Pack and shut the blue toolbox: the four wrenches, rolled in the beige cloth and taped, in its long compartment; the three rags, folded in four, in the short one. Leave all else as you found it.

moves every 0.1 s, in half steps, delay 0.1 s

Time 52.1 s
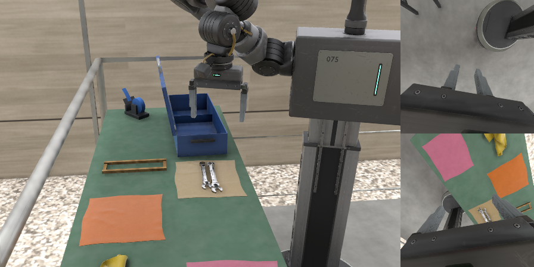C524 R508595485500600500403500523110e491524542 L681664479486599503527500596035e748572486

R498500501 B500500435
B500500431
R499500502 B500500426
B500500423
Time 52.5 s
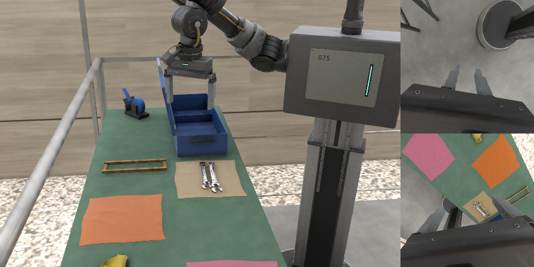C524 R490595510500600500409500542110e485524568 L658664469487599506545500589035e727572464

B500500420
B500500419
B500500416
B500500416
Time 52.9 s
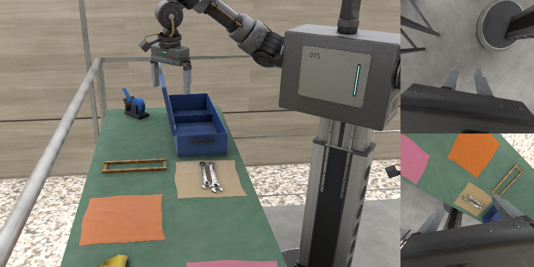C524 R476595544500600500422500563110e485524601 L629664464489599509565500576035e695572443

B500500415
B500500416
B500500417
L500500500 B500500419
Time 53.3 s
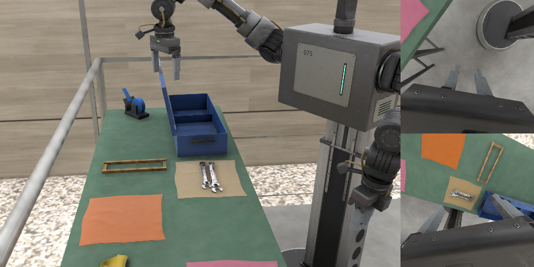C524 R470595583500600500440500580110e493524635 L599664467492599511582500557035e657572429

B500500422
B500500426
B500500430
B500500434
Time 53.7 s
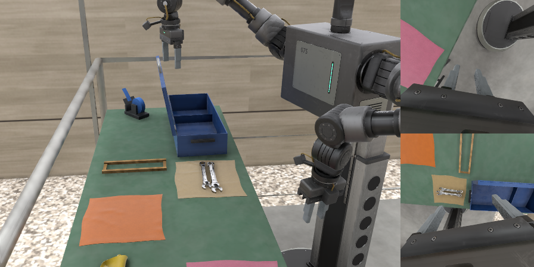C524 R474595618500600500461500592110e508524664 L572664476495599513593500537035e619572426

B500500440
B500500444
B500500451
L502500499 B500500457
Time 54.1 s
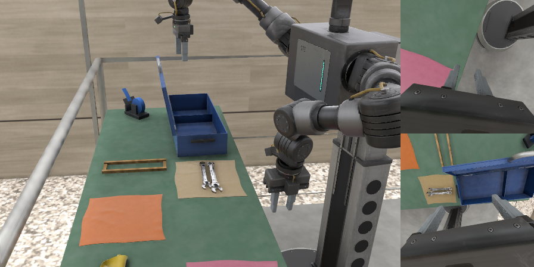C524 R482595644500600500477500597110e525524684 L553664486497599514598500519035e590572429

R501500498 B500500464
B500500471
L501500498 B500500479
R499498498 B500500487
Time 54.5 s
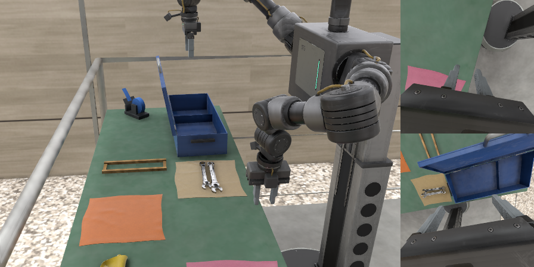C524 R489595658500600500487500599110e537524694 L544664494498599514600500509035e572572434

R499498496 L501500498 B500500494
hold
R499500498
hold
